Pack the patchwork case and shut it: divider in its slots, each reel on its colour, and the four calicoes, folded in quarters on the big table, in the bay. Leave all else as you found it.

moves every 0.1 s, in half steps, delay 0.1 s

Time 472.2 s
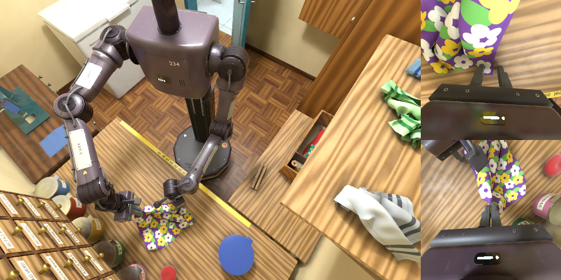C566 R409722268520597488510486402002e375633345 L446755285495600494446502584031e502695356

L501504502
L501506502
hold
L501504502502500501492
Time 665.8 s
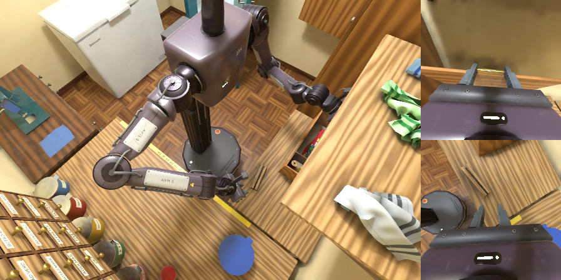C566 R526723292554583509543482411029e422628288 L637667337578519440439499421060e563694444

L469516522505500504500
L469518522507502504500
L471518523507502504500
L471520523507500506500
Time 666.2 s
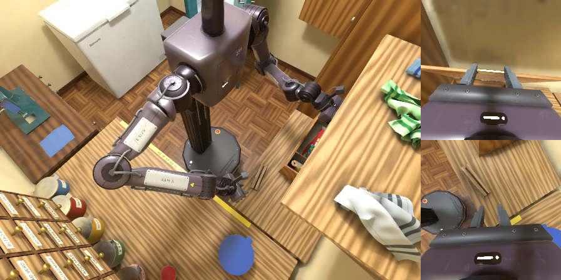C566 R526723292554583509543482411029e422628288 L630672342576525441439500421060e561694450

L471520523507500506500
L471522521505500504500
L473522521505500504500
L473524521507500506500
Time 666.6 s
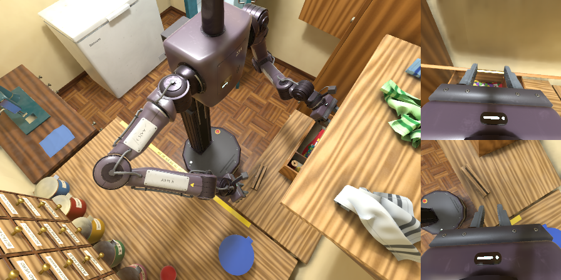C566 R526723292554583509543482411029e422628288 L625677347575531442439500421060e558695455

L474526520505500505500
L474526520505500504500
L476528520505502504500
L478528519505500504500
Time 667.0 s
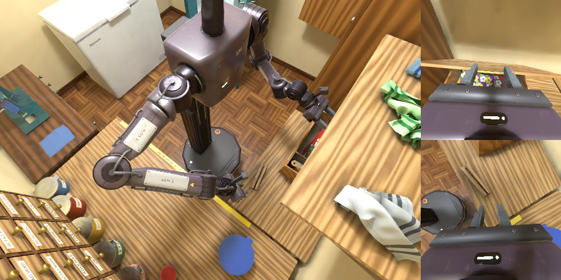C566 R526723292554583509543482411029e422628288 L619684351574536443439500421060e554695460

L478530519505500504500
L479530517505500504500
L481526515503500503500
L486520513503500503500
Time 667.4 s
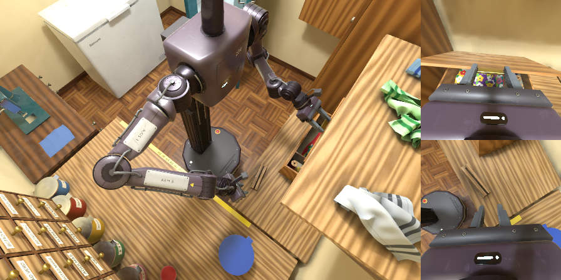C566 R526723292554583509543482411029e422628288 L615691354572540444439500421060e551694465

L488516511
L492510508
L494504507
hold
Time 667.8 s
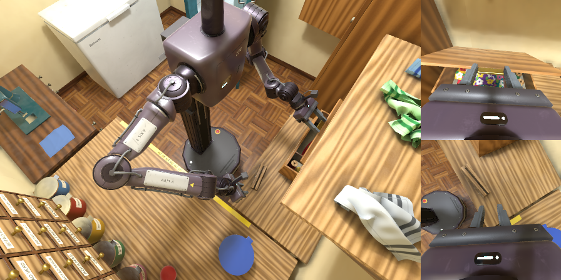C566 R526723292554583509543482411029e422628288 L613694356572542444439500421060e549693467

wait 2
L496500505502500501500
L494506507
L492514508502498501500
L489522509
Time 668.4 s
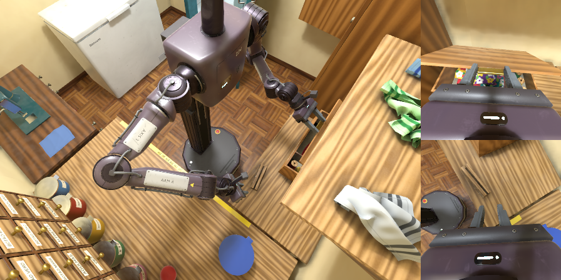C566 R526723292554583509543482411029e422628288 L613696356571543444438500421060e549693468

L488528511501498502500
L488530511
L488530511501498502500
L488532511e498496508
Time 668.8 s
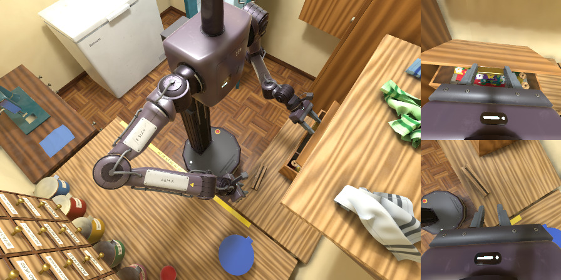C566 R526723292554583509543482411029e422628288 L611702358571544445439500421060e547693470

L488532511502498501500
L489532509502500501500
L489532509501500502500
L491532510501498502500
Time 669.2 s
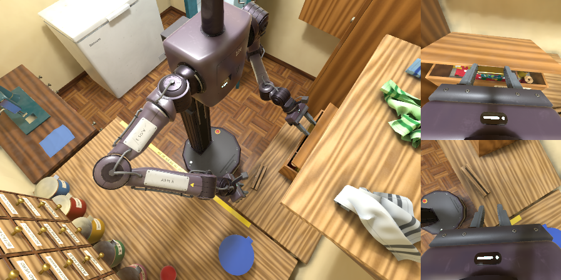C566 R526723292554583509543482411029e422628288 L609709359570546446439500421060e546692473

L492532508
L493532509
L494530507
L494524507
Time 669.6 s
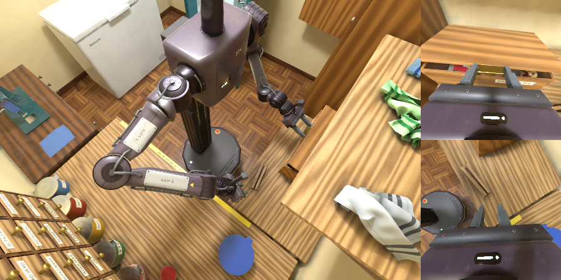C566 R526723292554583509543482411029e422628288 L607716360570547446439500421060e544691474

L496516505
L496512505
hold
hold
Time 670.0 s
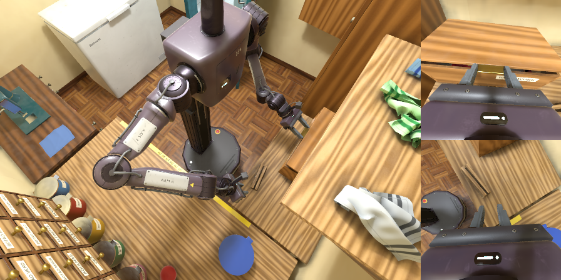C566 R526723292554583509543482411029e422628288 L607721361570547446439500421060e543691475

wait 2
L497500503
L497502503
L497504503
L497506503
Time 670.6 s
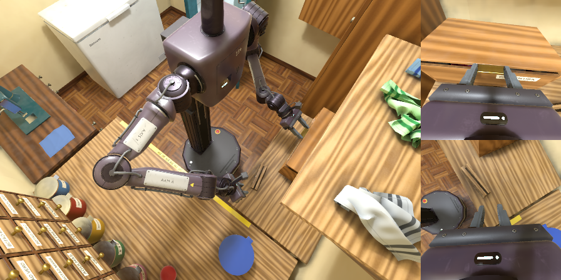C566 R526723292554583509543482411029e422628288 L607722361570547446439500421060e543691474

L496508505
L496508505
L499508504
L499508504
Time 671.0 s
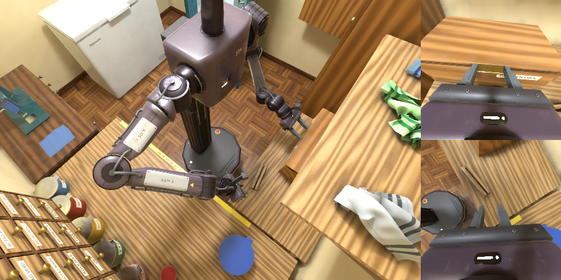C566 R526723292554583509543482411029e422628288 L606724361570547446439500421060e543691475

L499506504
L499508504
L499508504
L499506504
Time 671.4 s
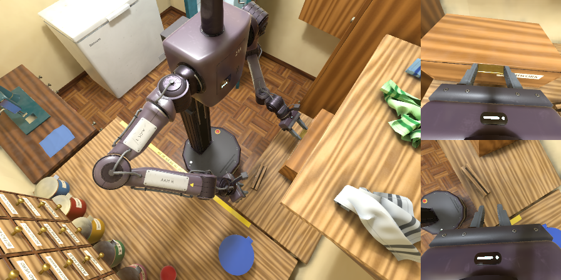C566 R526723292554583509543482411029e422628288 L606726361570547446439500421060e543692474

L499510504
L499512504
L499512504
L499510504
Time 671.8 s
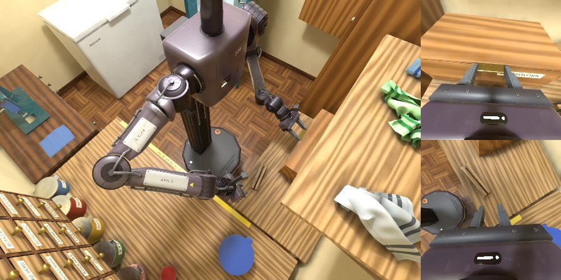C566 R526723292554583509543482411029e423628288 L606727361570546446439500421060e542692474

L499508504
L499500502500500500500
hold
hold
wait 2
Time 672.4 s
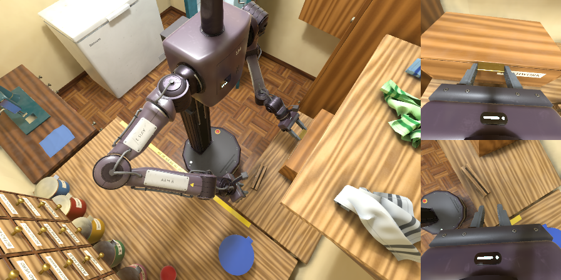C566 R526723292554583509543482411029e423628288 L606727361570546446439500421060e542692474

hold
R499498502500500500540 L499500504499498502540
R499498502500500500540 L499500504499498502540
R499498502500500500540 L499500504499498502540
R499498504500500500540 L499500502500498500540
R499498504500500500540 L499498502500500500536
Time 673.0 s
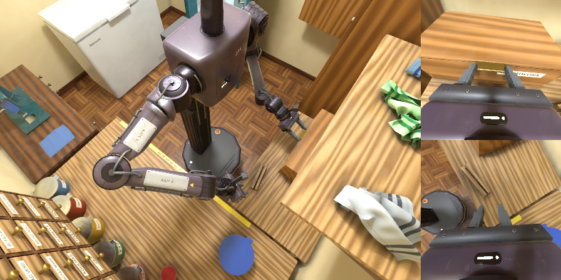C566 R526723292554583510543482411039e423628288 L606728361570547447440500420074e542692474

R499500502500500500540
R499500502500500500540
R501498504498500499540
R501498504498500499539
